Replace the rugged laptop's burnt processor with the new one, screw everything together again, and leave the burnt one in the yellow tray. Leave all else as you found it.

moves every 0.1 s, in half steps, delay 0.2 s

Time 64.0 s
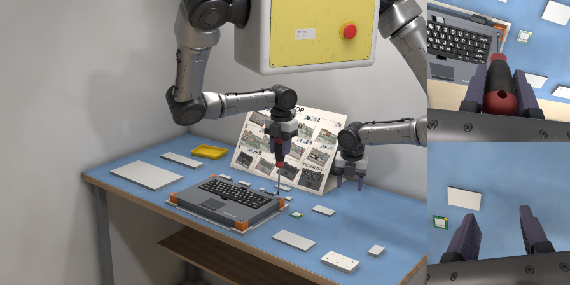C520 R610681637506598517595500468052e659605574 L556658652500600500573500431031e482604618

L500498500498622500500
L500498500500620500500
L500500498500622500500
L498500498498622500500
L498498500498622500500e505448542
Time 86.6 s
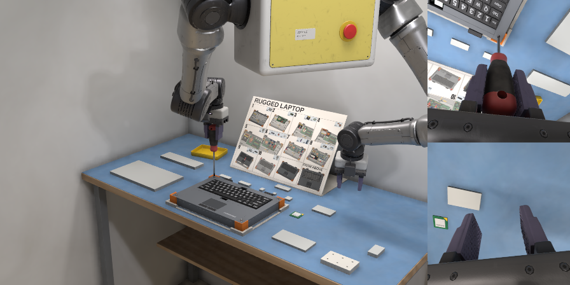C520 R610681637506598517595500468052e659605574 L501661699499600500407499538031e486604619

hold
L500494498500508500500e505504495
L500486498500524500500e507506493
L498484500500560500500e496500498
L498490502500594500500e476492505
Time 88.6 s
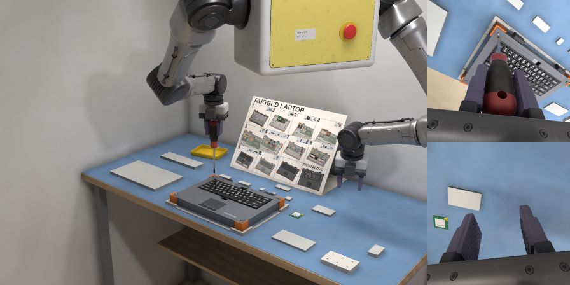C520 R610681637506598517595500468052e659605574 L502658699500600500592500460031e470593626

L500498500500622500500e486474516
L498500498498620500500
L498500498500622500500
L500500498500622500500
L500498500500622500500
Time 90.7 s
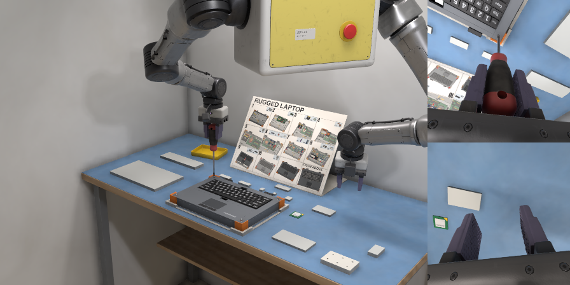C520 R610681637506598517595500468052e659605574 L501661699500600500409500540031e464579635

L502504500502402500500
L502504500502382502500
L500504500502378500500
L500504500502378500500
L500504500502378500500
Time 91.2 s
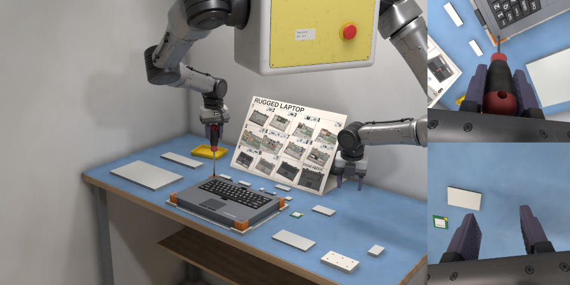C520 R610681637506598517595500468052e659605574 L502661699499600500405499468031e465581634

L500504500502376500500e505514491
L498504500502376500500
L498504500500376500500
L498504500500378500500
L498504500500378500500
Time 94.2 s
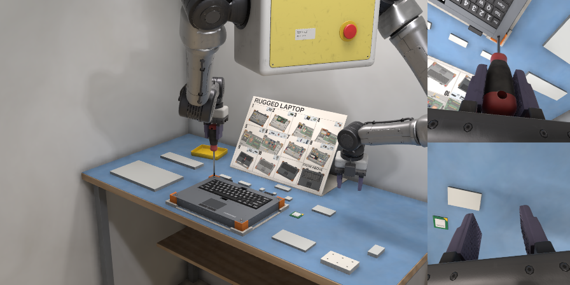C520 R610681637506598517595500468052e659605574 L501660699500600500407500537031e491606618

L496494502500614500500
L500494502500620498500
L500494502500622498500
L500496502500622500500e461482513
L500496502500622500500
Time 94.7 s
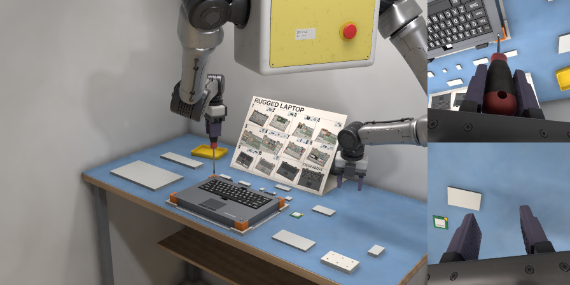C520 R610681637506598517595500468052e659605574 L501658699500600500473500596031e486604619

L500498502498620500500
L502500500498622500500
L500500500500622500500
L500498500500622498500
L500498500498620498500e472476516
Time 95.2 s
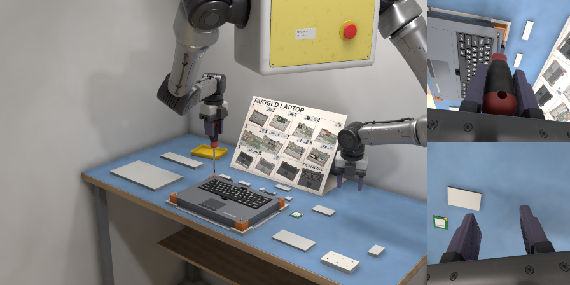C520 R610681637506598517595500468052e659605574 L502658699499600500576500565031e477599622

L502498502500622500500
L500500500500622500500
L502500498500622500500
L500500498500622500500
L500498500500622500500
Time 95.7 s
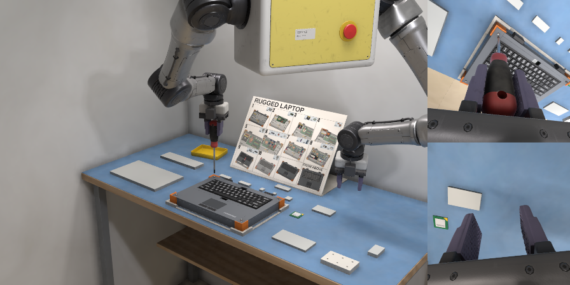C520 R610681637506598517595500468052e659605574 L502658699500600500592500460031e471594626

L500498500498622500500
L500500500498622500500
L500500498500622500500e484474514
L498500498500622500500
L498498500500622500500
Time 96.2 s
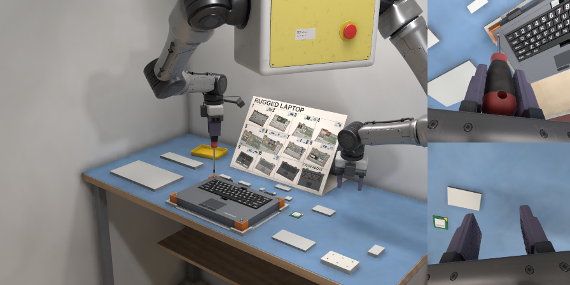C520 R610681637506598517595500468052e659605574 L502658699500600500504500400031e467589629

L500498500500622500500
L500500500500620500500
L498502500500622500500
L498504500498622500500e494476515
L498506500498622500500
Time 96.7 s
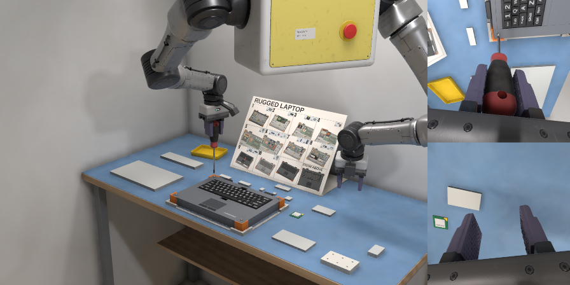C520 R610681637506598517595500468052e659605574 L501658699500600500412500453031e464583632

L498504502500616500500
L500504500500576498500
L500502500500530500500
L500500500500506500500
hold
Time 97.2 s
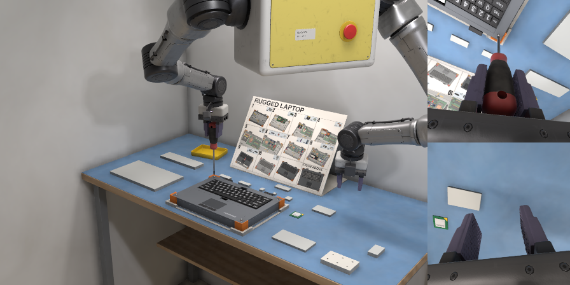C520 R610681637506598517595500468052e659605574 L501659699500600500408500540031e463579635

hold
L500508500
L500514502500498500500
L500512500500490500500
L500506500500474500500e504500502
L500504500500436500500
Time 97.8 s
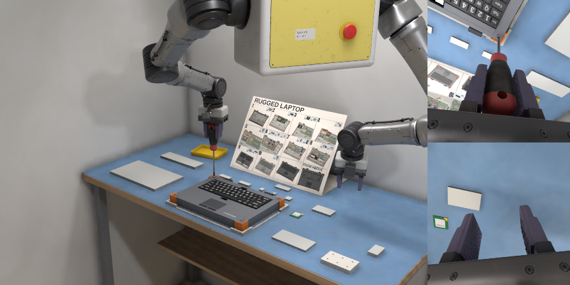C520 R610681637506598517595500468052e659605574 L501661699500600500409500541031e464580635

L502504500500400500500
L502504500502382502500
L500504500502378500500
L500504500502378500500
L500504500502378500500e503514492
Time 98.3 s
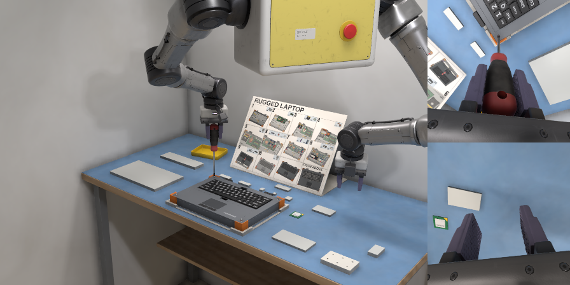C520 R610681637506598517595500468052e659605574 L502661699500600500403500476031e465582634

L500504500502376500500
L498504500500378500500
L498504500500378500500
L500504500500378500500
L500504498502376500500
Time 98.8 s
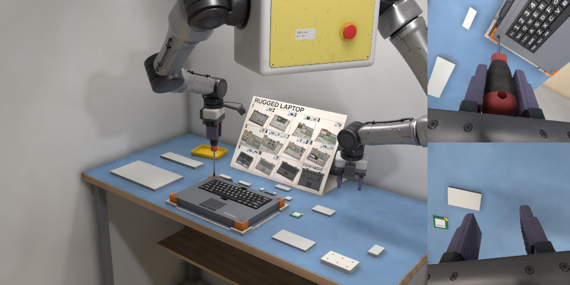C520 R610681637506598517595500468052e659605574 L502661699500600500479500402031e467586631

L500504498500378500500
L498504500500378500500e511516491
L498504500500376500500
L498504498500376500500
L500504498500378500500
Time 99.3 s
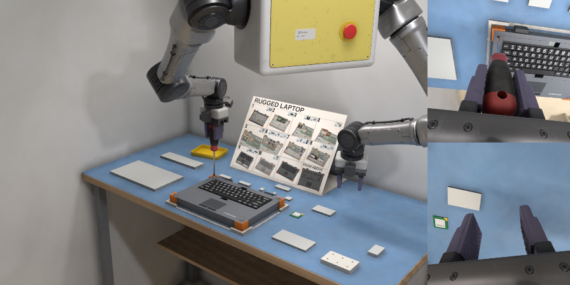C520 R610681637506598517595500468052e659605574 L502661699500600500579500438031e470591628

L500504498500378500500
L500504498500376500500
L498504498500376500500e519516488
L498504498500378498500
L500504498500378498500
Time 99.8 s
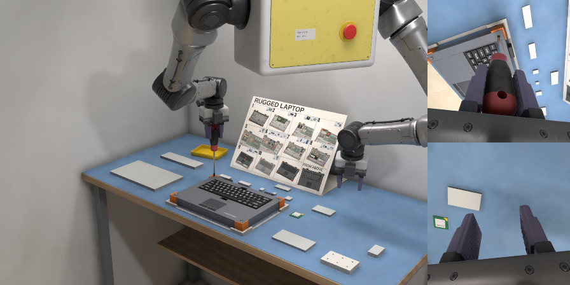C520 R610681637506598517595500468052e659605574 L501661699499600500589501545031e474597624

L500504498500378500500
L500504498500376500500
L500504498502376500500e527516487
L500504496502376500500
L500504498502378500500
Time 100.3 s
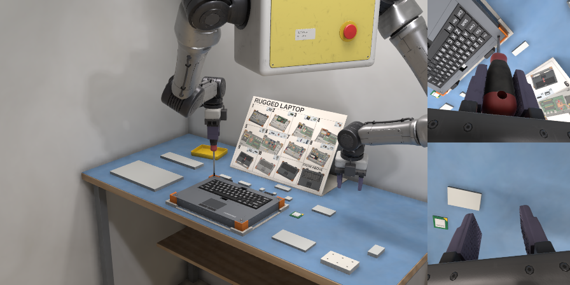C520 R610681637506598517595500468052e659605574 L501661699500600500499500600031e481601622

L502504498500378500500
L502502500500384500500
L500504498500426500500e535510492
hold
hold
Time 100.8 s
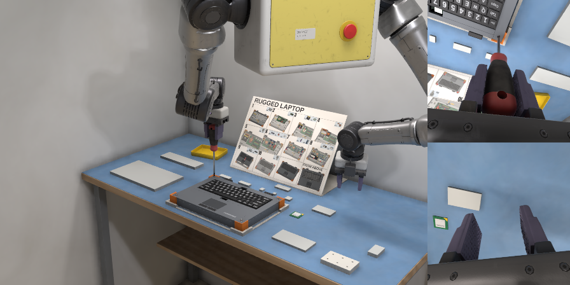C520 R610681637506598517595500468052e659605574 L501661699499600500410500544031e490605619

hold
L500494498500508500500
L500486498500522500500
L498484500500560500500
L498488504500598500500
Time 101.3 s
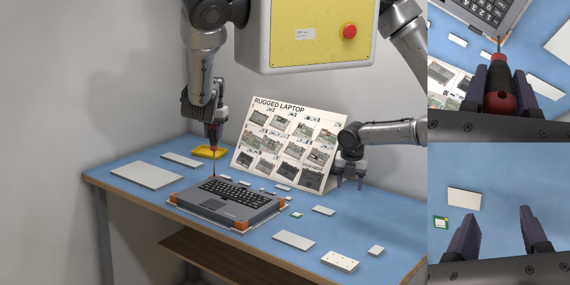C520 R610681637506598517595500468052e659605574 L501661699500600500406500535031e492606618

L498494502500618498500
L498496502500622498500e457484511
L500496502500622500500
L500494502500620500500
L502496502498620498500
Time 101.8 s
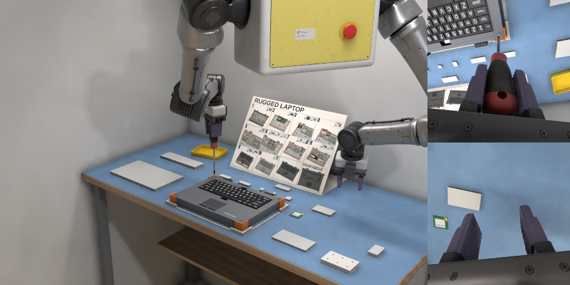C520 R610681637506598517595500468052e659605574 L501658699500600500465500594031e484604620

L500498500498622500500
L498498502500622500500e467478514
L500500500500622498500
L500498500500622498500
L502498500500622500500
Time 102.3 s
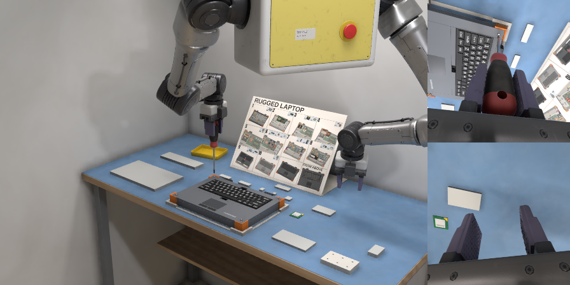C520 R610681637506598517595500468052e659605574 L501657699500600500569500572031e476599623

L502500500500622500500
L502500500500622500500
L500500500498620500500e480474517
L500498500498620500500
L500498500500622500500
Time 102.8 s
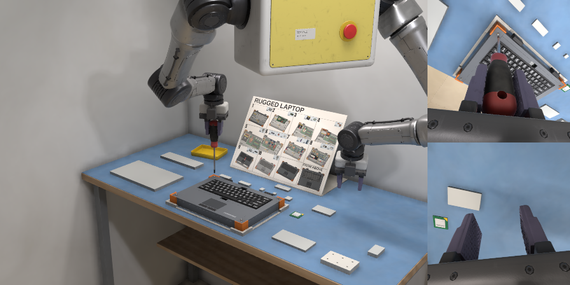C520 R610681637506598517595500468052e659605574 L502658699500600500595500468031e470594626

L502498498500622500500
L500500498500622500500
L498500500500622500500
L498498500500622500500
L500498498498622500500
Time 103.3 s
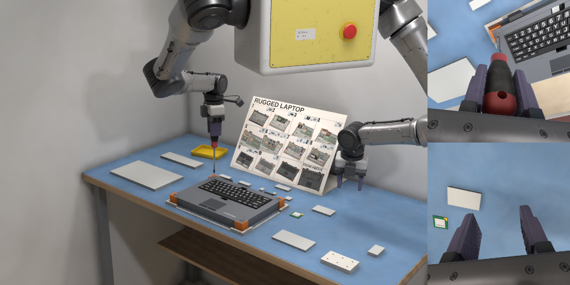C520 R610681637506598517595500468052e659605574 L502657699500600500513500401031e466588629

L500500500498622500500e492474515
L498500500500622500500
L496500500500622498500
L498504500500622500500
L498508500500622500500
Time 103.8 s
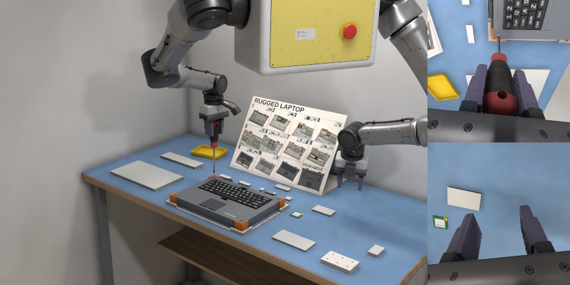C520 R610681637506598517595500468052e659605574 L501657699500600500416500445031e463582633

L500506502500614500500
L500502502500572500500
L500500500500526500500
hold
hold
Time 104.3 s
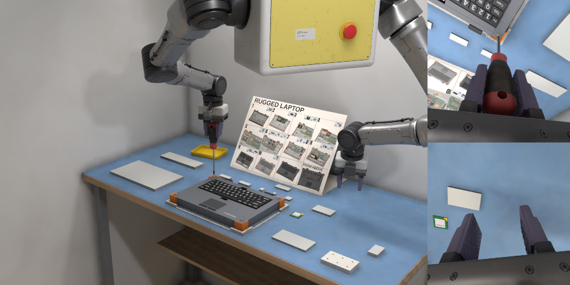C520 R610681637506598517595500468052e659605574 L501659699500600500408500539031e463579634

L500508500
L500516500
L502514500500490500500
L502506500500474500500
L500502500500438500500
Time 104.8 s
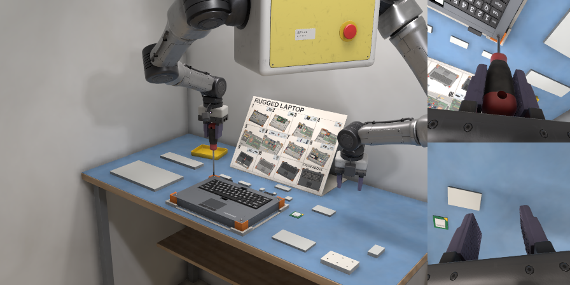C520 R610681637506598517595500468052e659605574 L501660699500600500409500541031e464580634

L500502500500400500500e503508496
L500502500500382500500
L502504500500378500500
L500502500502378502500
L500502500502378500500
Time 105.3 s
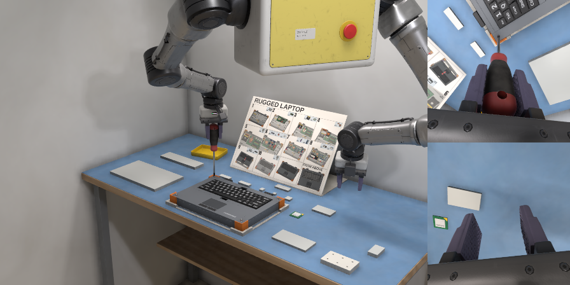C520 R610681637506598517595500468052e659605574 L501661699500600500403500476031e465582633

L498502500502378500500
L498502502500378500500e509516491
L500502502500378500500
L500502500500378500500
L500502500500378500500
